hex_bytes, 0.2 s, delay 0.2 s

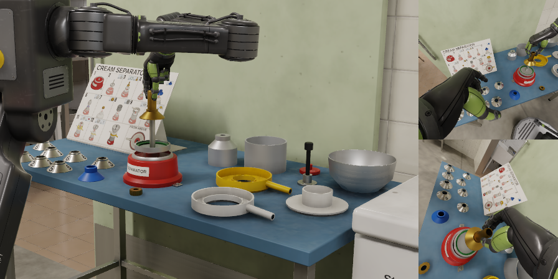R -156 277 1782, -3 100 0, -35 -1 94, 16, tips 15 29 125, 24 60 126, 6 60 125, -10 43 56, -22 42 51. L -526 170 1830, 37 89 -28, -61 0 -79, 56, tips 15 1 124, 15 -96 126, 6 -44 74, -10 -41 66, -21 -39 59. Base. Camera 524, 0 22 98, 100 -1 0

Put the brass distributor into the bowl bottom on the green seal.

8017FD936800800800FC380080080080080080080080080080080080080080080080080080080080080069F800800800800800800800800800800800800800800800800800800
